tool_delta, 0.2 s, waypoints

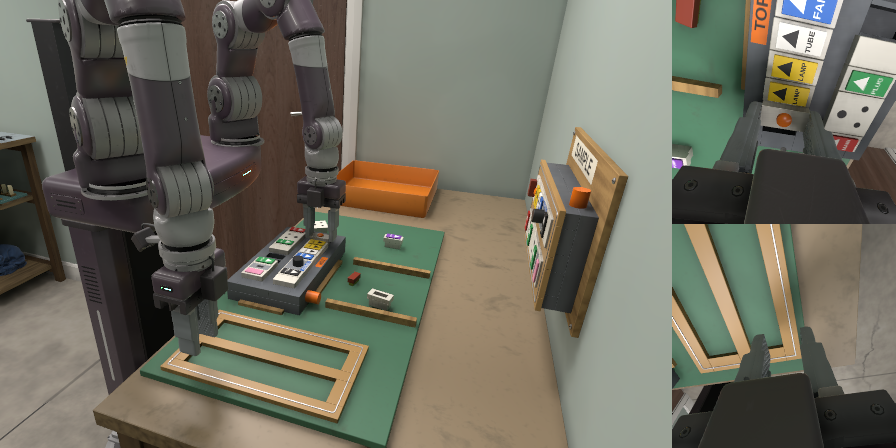R -184 398 501, 0 100 1, -33 1 -95, 33. L -22 404 878, 0 100 1, -95 0 32, 44. Base. Camera 481, 1 40 92, 100 -3 0

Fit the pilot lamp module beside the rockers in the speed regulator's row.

R500500500500500500500 L500500511500500500490 B500500500
